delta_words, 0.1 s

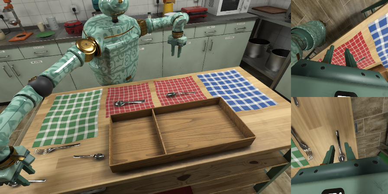R -468 564 250, 2 100 0, 13 0 -99, 32. L 179 446 978, -1 100 0, 77 0 -64, 34. Base. Camera 606, -4 63 77, 100 6 0

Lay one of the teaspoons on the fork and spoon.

R right 1 tipaway 0 L right 0 tipaway 0 B500500500
